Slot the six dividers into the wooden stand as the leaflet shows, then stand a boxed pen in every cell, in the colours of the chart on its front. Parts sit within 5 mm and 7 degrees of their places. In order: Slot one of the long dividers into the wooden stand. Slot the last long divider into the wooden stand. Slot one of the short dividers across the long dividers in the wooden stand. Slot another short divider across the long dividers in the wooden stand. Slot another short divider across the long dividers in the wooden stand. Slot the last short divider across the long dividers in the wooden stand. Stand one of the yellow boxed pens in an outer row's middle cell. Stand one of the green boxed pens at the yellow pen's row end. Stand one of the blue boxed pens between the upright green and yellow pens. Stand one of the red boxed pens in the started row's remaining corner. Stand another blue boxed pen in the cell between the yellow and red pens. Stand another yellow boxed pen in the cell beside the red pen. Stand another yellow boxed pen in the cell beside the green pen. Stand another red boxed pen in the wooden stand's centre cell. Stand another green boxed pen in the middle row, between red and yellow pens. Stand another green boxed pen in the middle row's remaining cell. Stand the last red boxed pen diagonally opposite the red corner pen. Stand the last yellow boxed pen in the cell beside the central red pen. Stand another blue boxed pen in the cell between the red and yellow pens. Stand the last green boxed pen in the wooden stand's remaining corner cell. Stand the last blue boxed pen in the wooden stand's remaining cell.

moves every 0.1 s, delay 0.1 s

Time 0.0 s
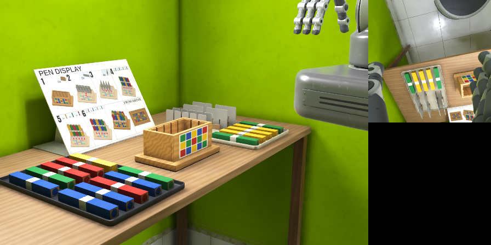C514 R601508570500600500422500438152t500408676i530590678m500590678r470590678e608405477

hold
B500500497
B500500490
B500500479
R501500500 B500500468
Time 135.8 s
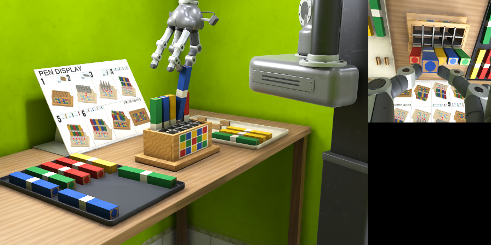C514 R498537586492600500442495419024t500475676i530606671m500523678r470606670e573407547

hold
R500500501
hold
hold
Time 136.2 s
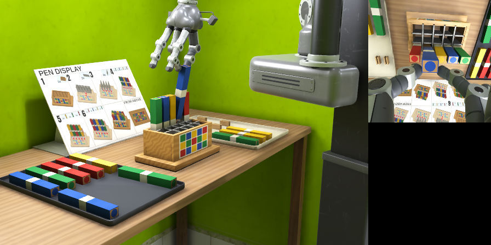C514 R498537586492600500442496419024t500475676i530606671m500523678r470606670e572407548

hold
R500503500
R501507499
R504510497
R508510495
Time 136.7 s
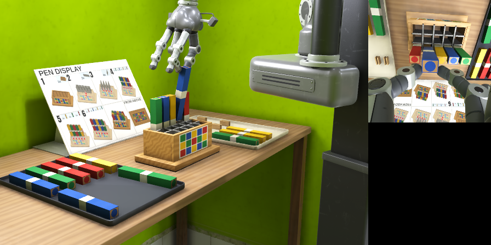C514 R498538586492600501442496419024t500475676i530606671m500523678r470606670e572408548

R504507497
R498505501
R496503503
hold
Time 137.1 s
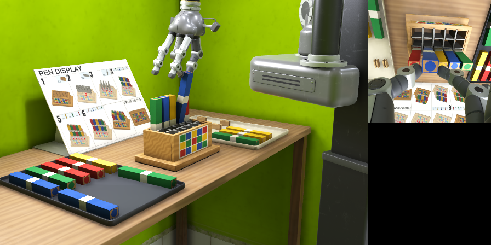C514 R499542585492600501442496419024t500475676i530606671m500523678r470606670e571408550

hold
hold
R492508506
R484516511
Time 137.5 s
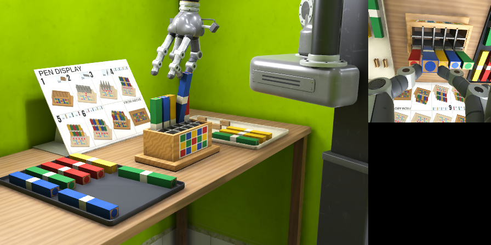C514 R499542585492600501442496419024t500475676i530606671m500523678r470606670e571408550

R483521512
R488522509
R494517504
R498511501
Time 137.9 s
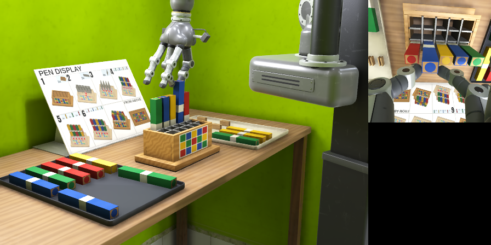C514 R493551590492600500442496419024t500475676i530606671m500523678r470606670e565414560

R501506500
hold
hold
hold
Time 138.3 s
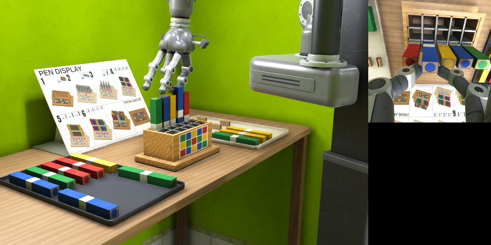C514 R492554590492600500442496419024t500475676i530606671m500523678r470606670e563416562

Rt500502499m500497499
Rt500500499m500499500
Rt500498500m500501500
Rt500497500m500503500
Rt500496500m500504500
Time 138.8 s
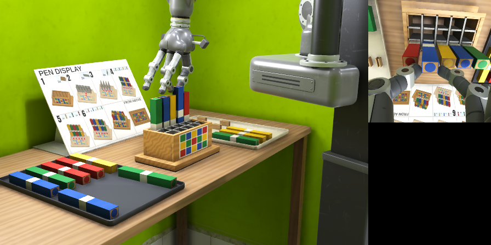C514 R492554590492600501442496419027t500474676i530606671m500524678r470606670e563416562

Rm500504500
Ri500509494m500502500r500509494
Ri500513490r500513491
R500493500i500513490r500513491
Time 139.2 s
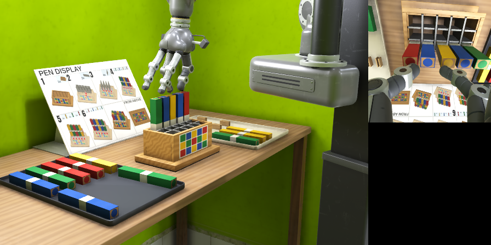C514 R492554590492600501442496419034t500471676i530610668m500528678r470610668e563416562

R500481500i500510492r500509493
R509481504i500507494r500507495
R525494510
R538506515500499501500
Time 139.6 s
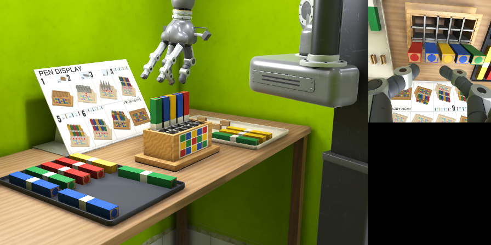C514 R495548591492600501442496419034t500470676i530623658m500528678r470623658e567413559

R544511518i500502499
R546513518500499501500
R546515517
R545518517501499500500
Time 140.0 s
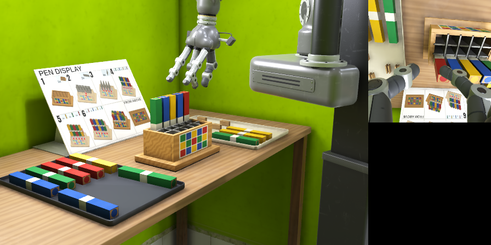C514 R514553599490599501443495418034t500470676i530626656m500528678r470624657e576412559

R543521517501498500500
R542523516501499501500
R542524517501499501500
R542525516
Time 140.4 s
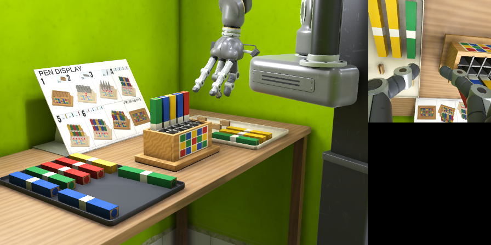C514 R533562606488599502445495417034t500470676i530625657m500528678r470624657e584414564

R541525516501499500500
R541525516501499501500
R542524516501499501500r500500499
R542524516501499501500
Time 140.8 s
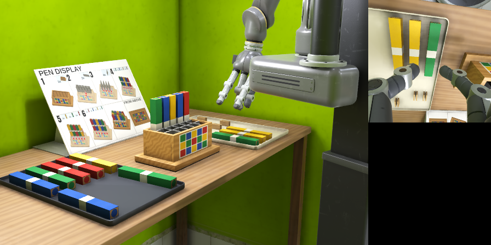C514 R549572613487599502447495416034t500470676i530625657m500528678r470624657e594420572

R540525516r500501499
R535524514501499500500
R529523511
R520519507501500500500
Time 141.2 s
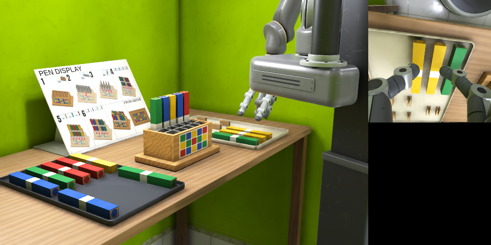C514 R569585620486599502449495414034t500470676i530625657m500528678r470625656e605428580

R512514505
R506508503
R502503501
hold
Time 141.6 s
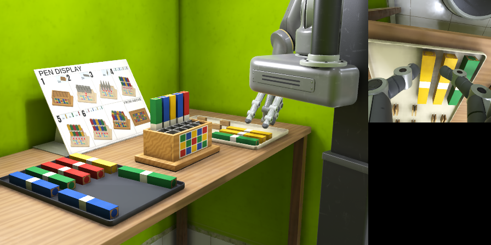C514 R573590622485599503448495414034t500470676i530625657m500528678r470625657e609433584

R500500500
R500500500
R500505500t500501500m500499500
R500515500
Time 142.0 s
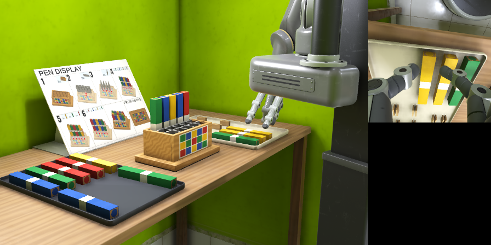C514 R574590622486599503448495414034t500470676i530625657m500528678r470625657e609433584

R500519501
R500516500t500501500
R503508503
R507502510
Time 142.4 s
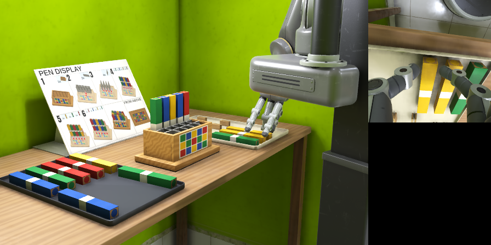C514 R574598622486599503448495414032t500471676i530625657m500527678r470625657e607438588

R507500511
hold
R499503499
R498506497
